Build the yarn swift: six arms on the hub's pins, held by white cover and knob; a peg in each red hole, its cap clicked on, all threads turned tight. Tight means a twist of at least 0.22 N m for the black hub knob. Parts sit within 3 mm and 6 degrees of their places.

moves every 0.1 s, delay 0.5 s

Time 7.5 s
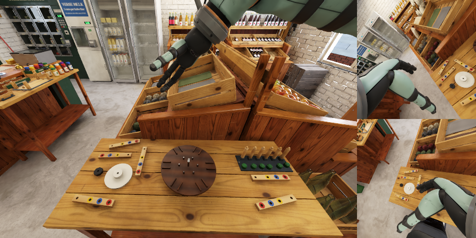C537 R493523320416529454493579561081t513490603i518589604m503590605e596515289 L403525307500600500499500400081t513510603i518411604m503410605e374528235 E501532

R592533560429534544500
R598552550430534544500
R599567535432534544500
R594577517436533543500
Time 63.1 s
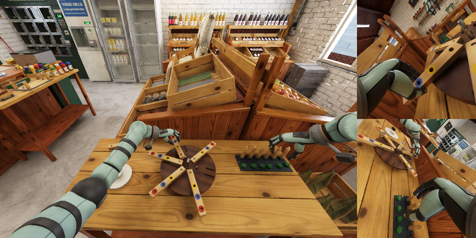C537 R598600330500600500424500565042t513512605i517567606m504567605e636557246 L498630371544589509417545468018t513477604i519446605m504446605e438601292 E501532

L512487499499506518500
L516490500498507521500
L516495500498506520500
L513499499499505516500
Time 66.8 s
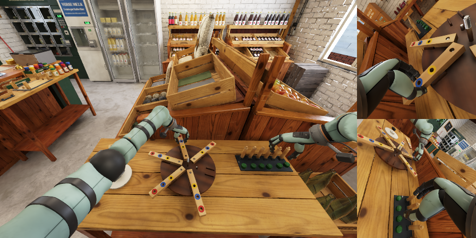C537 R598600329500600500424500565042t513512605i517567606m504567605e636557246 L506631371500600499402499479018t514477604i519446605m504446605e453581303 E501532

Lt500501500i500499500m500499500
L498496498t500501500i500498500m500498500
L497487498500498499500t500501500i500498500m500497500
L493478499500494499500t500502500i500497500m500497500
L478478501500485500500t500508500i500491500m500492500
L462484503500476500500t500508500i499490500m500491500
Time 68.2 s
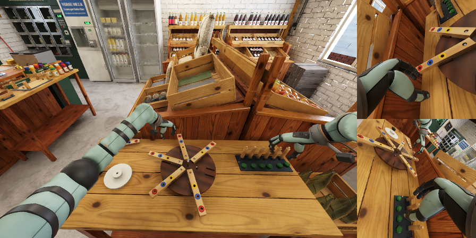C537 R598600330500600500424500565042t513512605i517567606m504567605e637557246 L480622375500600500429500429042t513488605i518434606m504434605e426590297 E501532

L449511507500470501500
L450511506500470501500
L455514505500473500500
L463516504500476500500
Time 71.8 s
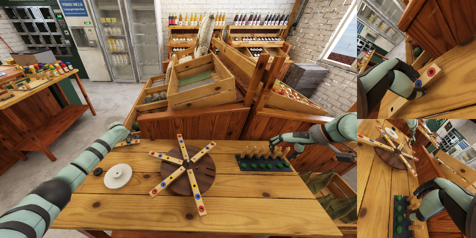C537 R598600330500600500424500565042t513512605i517567606m504567605e637557246 L430645382500600500528500404019t512477604i518447605m504446605e415597288 E501532

L513465492500504500500
L523457487500505500500
L533457482500506500500
L541462479499507500500
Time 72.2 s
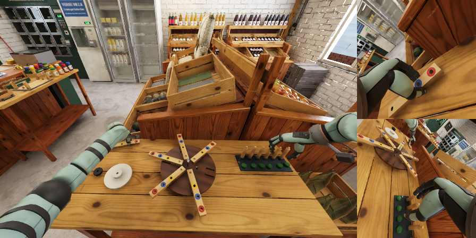C537 R598600330500600500424500565042t513512605i517567606m504567605e637557246 L431642382500600500527500404018t512477604i518447605m504446605e414597288 E501532

L547472477499507500500e510500505
L551480475500507500500
L552484473500507500500
L553486473499508499500
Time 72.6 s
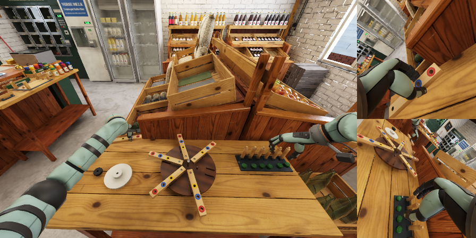C537 R598600330500600500424500565042t513512605i517567606m504567605e637557246 L440627377500600501520501402018t512477604i518447605m504446605e413596288 E501532

L554486473499508499500
L553487473500507500500
L553489473500507500500
L553491473499507500500
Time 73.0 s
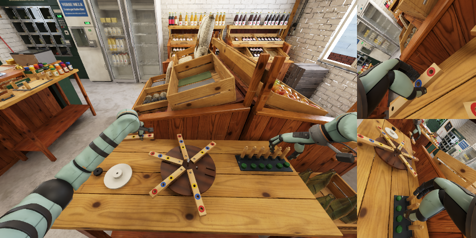C537 R598601330500600500424500565042t513512605i517567606m504567605e636557246 L465617365500600501508501400018t512477604i518447605m504446605e418598289 E501532

L552494473499507500500e532500505
L552497473500507499500e530497505
L553498472500507499500e526490508
L553498472500507499500e522478515
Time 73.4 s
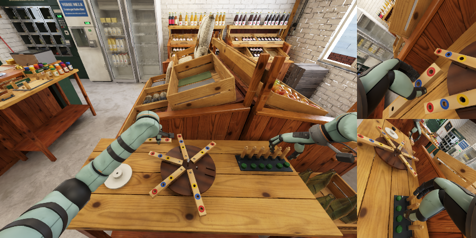C537 R598601330500600500424500565042t513512605i517567606m504567605e636557246 L485613356500600501498501400018t512477604i518447605m504446605e430600291 E501532

L553498473500508499500e520468519
L552499474500507500500e526468516
L551501474499507500500e535480506
L549505474499507499500e538493496
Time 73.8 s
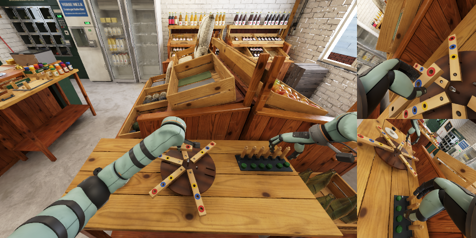C537 R598600330500600500424500565042t513512605i517567606m504567605e636557246 L509612344500600500488500401018t512477604i518447605m504446605e443598294 E501532

L539517479500506499500e529502492
L526527486500506499500
L512526493500504499500
L502518497500502499500
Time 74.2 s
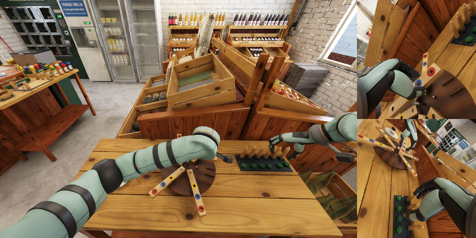C537 R598600330500600500424500565042t513512605i517567606m504567605e636557246 L533612333499600500477500403018t512477604i518447605m504446605e456587300 E501532

L499508499
hold
L499499499
hold
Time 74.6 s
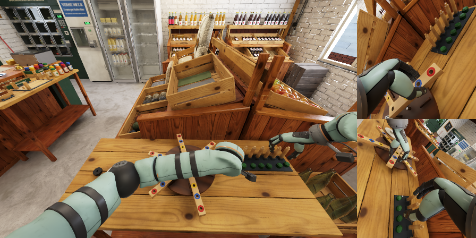C537 R597600330500600500424500565042t513512605i517567606m504567605e636557246 L546623327499600500469500405018t512477604i518447605m504446605e464589297 E501532

hold
hold
L498498499
L498498499t504476491
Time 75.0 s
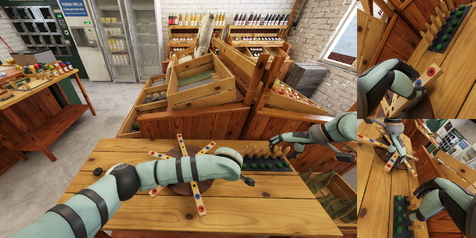C537 R598600330500600500424500565042t513512605i517567606m504567605e636557246 L546625327500600500469500405018t512477604i518447605m504446605e464590296 E501532

hold
hold
L499499499501498501500
L499499500501497502500
L499499499
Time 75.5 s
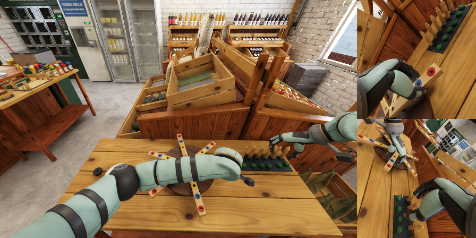C537 R598600330500600500424500565042t513512605i517567606m504567605e636557246 L546625327500600500469500405018t513477604i518447605m504446605e464590296 E501532

L499500499
L499501499
L498502499
L498503499
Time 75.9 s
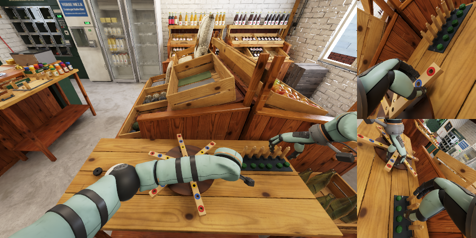C537 R598600330500600500424500565042t513512605i517567606m504567605e636557246 L546625327499600501471500404018t513477604i518447605m504446605e465590296 E501532

L499504499
L499505499
L499505499
L499504499
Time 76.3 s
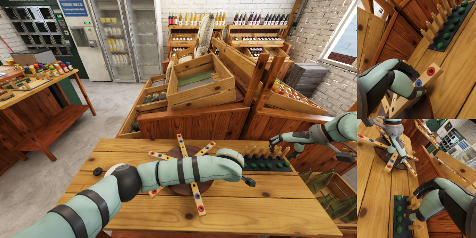C537 R598600330500600500424500565042t513512605i517567606m504567605e636557246 L546626327498600501471500404018t513477604i518446605m504446605e465591295 E501532

L499503499
L499501499
L499500499500500500500
hold
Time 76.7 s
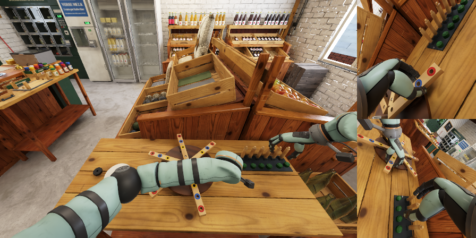C537 R598600330500600500424500565042t513512605i517567606m504567605e636557246 L545629327498600501471500404018t513477604i518446605m504446605e465592295 E501532

hold
hold
L499498498500501500500
L500498498500502500500
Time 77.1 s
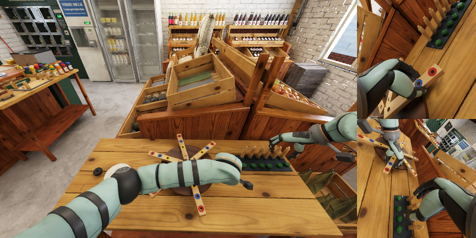C537 R598600330500600500424500565042t513512605i517567606m504567605e636557246 L545630327498600501471500404018t513477604i518446605m504446605e465592295 E501532

L499498499
hold
L499498499
hold
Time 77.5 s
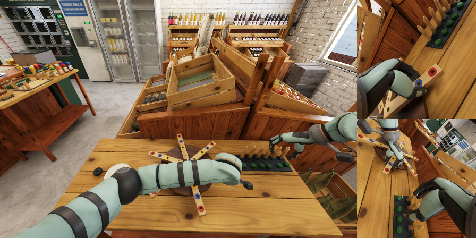C537 R598600330500600500424500565042t513512605i517567606m504567605e636557246 L545630327498600501471500404018t513477604i518446605m504446605e465592295 E501532

hold
L498498499
hold
L499499499
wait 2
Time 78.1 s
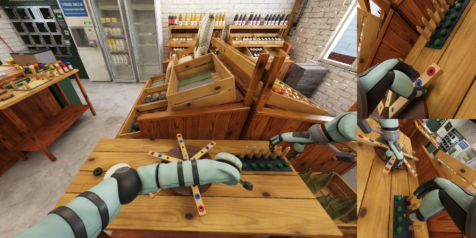C537 R598600330500600500424500565042t513512605i517567606m504567605e636557246 L546630327498600501470500405018t513477604i518446605m504446605e465592295 E501532

hold
R490503496500498500500 Lt501488497i500508498m500504499
R480509492500495500500 L499497499t501500500i500501500m500501500
R468516488500492500500 Lt500501500i500499500m500499500
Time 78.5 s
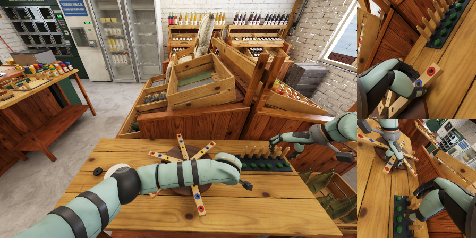C537 R598600330500600500424500565042t513512605i517567606m504567605e636557246 L546630327498600501470500405018t513477604i518446605m504446605e465592295 E501532

R459521484500489500500 L499496499t500501500i500498500m500498500
R453523482500488500500 L497487499t500501500i500498500m500497500
R450525482500488500500 L493477499500499500500t500502500i500497500m500497500
R450525482500487501500 L478471500500498500500t500508500i500491500m500492500e484494508
R452526482500487501500 L461469501500497500500t500512500i500486500m500487500e469497510
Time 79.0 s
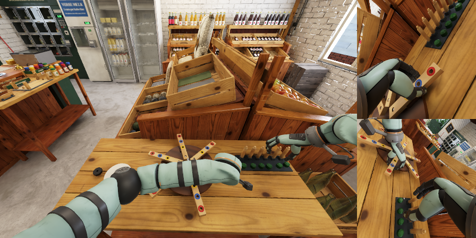C537 R590605327500600500419500559042t513512605i517567606m504567605e636560247 L546630327498600501470500405021t513479605i518445606m504445605e465592295 E501532

R462528486500489500500 L448474503500496500500t500516500i500483500m500483500e459501507
R474528490500492500500 L441480503500495500500t500513500i500487500e453504504
R487522494500496500500 L438487503500495500500
R496515497 L438495503500495500500
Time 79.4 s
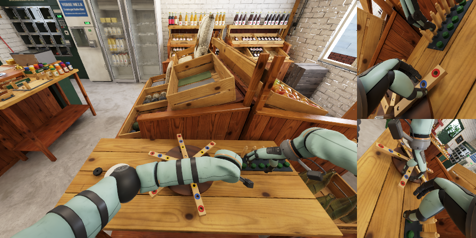C537 R572615320501600500411500545042t513512605i517567606m504567605e633571253 L543624327498600500471500404026t513480605i518443606m504442605e461590297 E501532

R499506498 L438501503499495500500
L437505503499495501500
L437508503499496501500
L438511503500496500500
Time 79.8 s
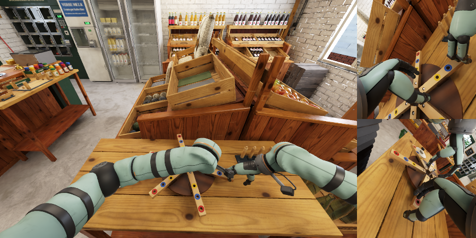C537 R558629315500600500405500531042t513512605i517567606m504567605e629582256 L518613328499600501477501403060t513497605i518424606m504425605e441592298 E501532

L438512503500495500500
L438512503500495501500
L439512503500495501500
L440512503499496500500
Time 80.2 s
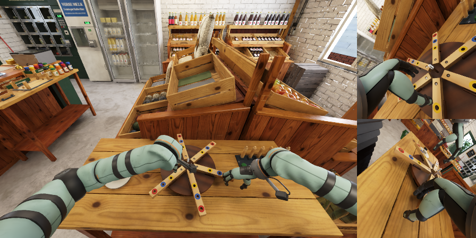C537 R557631315500600500405500531042t513512605i517567606m504567605e628583256 L494615330499600501483501401062t513498605i518424606m504424605e417594291 E501532

L440514503499496500500
L441515503500495500500
L446517503500495500500
L455519502500496500500
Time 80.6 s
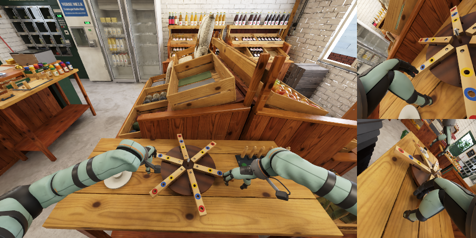C537 R558631315500600500405500531042t513512605i517567606m504567605e629583256 L468620331499600501490501401062t513498605i518424606m504424605e396593277 E501532

L471518501
L487515500501499500500
L497508500
L500502499
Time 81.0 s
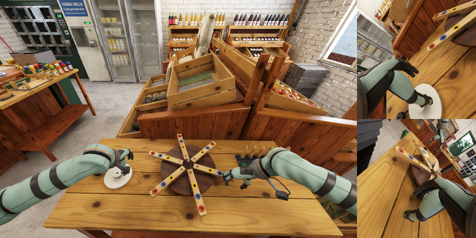C537 R558631315500600500405500531042t513512605i517567606m504567605e629583256 L439628333500600500497500400062t513498605i518424606m504424605e381587261 E501532

hold
hold
hold
hold
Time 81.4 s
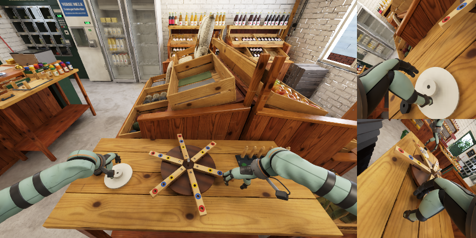C537 R558631315500600500405500531042t513512605i517567606m504567605e629583256 L431635333501600500499500400062t513498605i518424606m504424605e379588256 E501532

R501499500 L501498499
L502498499
hold
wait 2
L500505500t500495500i500502500m500505500
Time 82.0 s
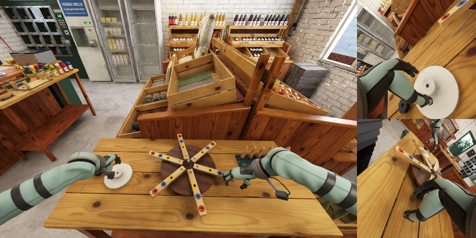C537 R558631315500600500405500531042t513512605i517567606m504567605e629583256 L431635333500600500499500400062t513498605i518424606m504424605e379588256 E501532

L500512500
L500514499m500505500
L500512498t499496500i500502500m500505500
L500508499t499496500i500502500m500505500
L500504499t500496500i500502500m500505500
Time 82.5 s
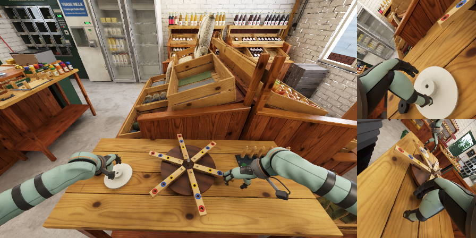C537 R558631315500600500405500531042t513512605i517567606m504567605e629583256 L431635334500600500499500400062t513498605i518424606m504424605e380588256 E501532

L500501499t500496500i500502500m500505500
Lt500496500i500502500m500505500
Lt500496500i500503500m500505500
Lt500496500m499505500
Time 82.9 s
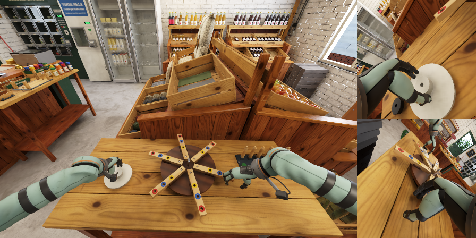C537 R558631315500600500405500531042t513512605i517567606m504567605e629583256 L431642334501600500499500400052t513493605i518426606m504430605e381591255 E501532

Lt500496500i500503500m499505500
Lt500496500i500503500m500505500
Lt500501500i500504500m500501500
Li500504500
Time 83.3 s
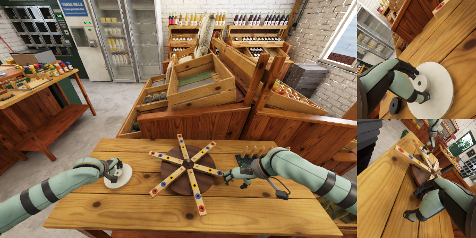C537 R558631315500600500405500531042t513512605i517567606m504567605e629583256 L431643334500600500499500400043t513488605i518429606m504437605e381592255 E501532

Li500505499m500500499
Li500506500
Li500506500
Li500505500
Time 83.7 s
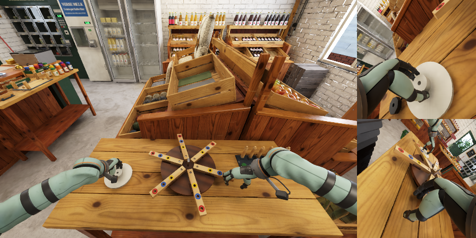C537 R558631315500600500405500531042t513512605i517567606m504567605e629583256 L431643334500600500499500400038t513487605i518433606m503440606e381592255 E501532

L500497499t500498500i500502500
L502488499t501488498i500506498m500503499
L505477500t502479496i499512497m500506499
L516467500500501501500t502474493i499516495m500508497
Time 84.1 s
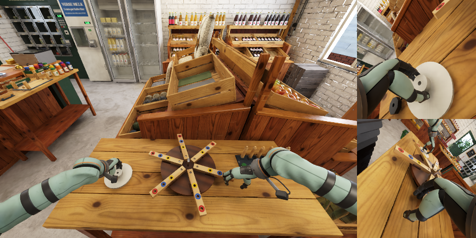C537 R558631315500600500405500531042t513512605i517567606m504567605e629583256 L431643334500600500499500400037t513488605i518438606m503440605e381592255 E501532

L530460501500503501500t502476494m500507498
L542461501499504500500t502475494i499518495m501509498
L549466502499503500500t502476494m501508498
L554473502500503500500
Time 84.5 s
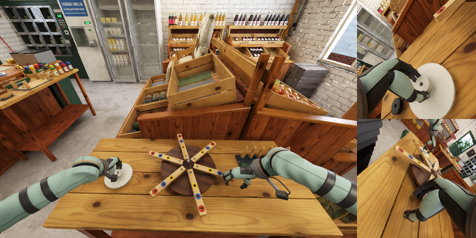C537 R558631315500600500405500531042t513512605i517567606m504567605e629583256 L433638334500600500499500400033t513486604i518440605m503441605e381590256 E501532

L557481502500503499500
L558485502500504499500
L558485502500504500500
L558486501500503500500
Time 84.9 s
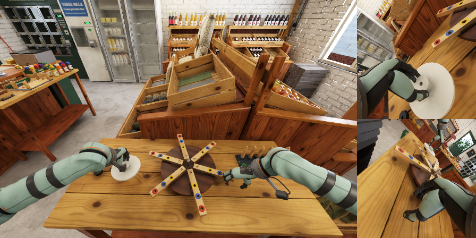C537 R558631315500600500405500531042t513512605i517567606m504567605e629583256 L452621335499600500494500400031t513485604i517440605m503442605e387589269 E501532

L559486501501503499500
L558486502501504499500
L557487502
L551492501500503499500
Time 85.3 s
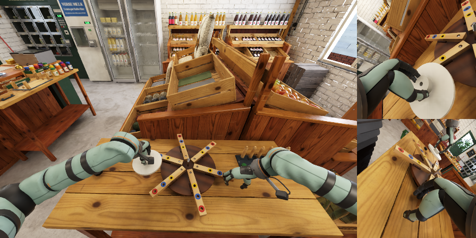C537 R558631315500600500405500531042t513512605i517567606m504567605e629583256 L475615336500600499490499401031t513485604i517440605m503442605e405591286 E501532

L541499500500503499500
L524505500
L508509500
L500506499
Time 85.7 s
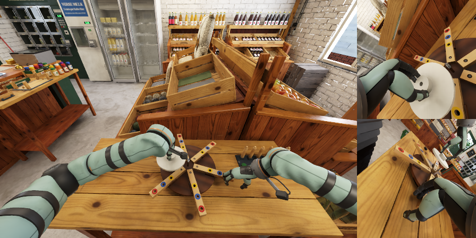C537 R558631315500600500405500531042t513512605i517567606m504567605e629583256 L500610338499600500485500401031t513485604i517440605m503442605e427588298 E501532

L499502499
L499499499t501475493i500517495
hold
hold
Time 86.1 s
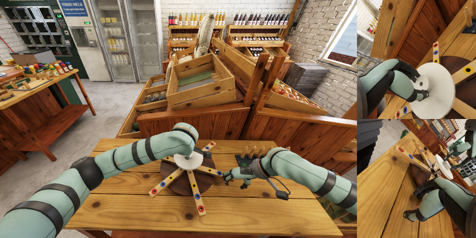C537 R557631315500600500405500531042t513512605i517567606m504567605e628583256 L512612338500600500483500401031t513485604i517440605m503442605e437588300 E501532

hold
L498499499
L497499499
hold
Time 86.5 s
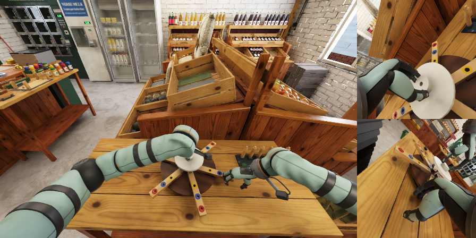C537 R558631315500600500405500531042t513512605i517567606m504567605e629583256 L513613338500600500483500402031t512485604i518440605m503442605e438589300 E501532

hold
hold
L497497497501500501500
L496496496501500503500
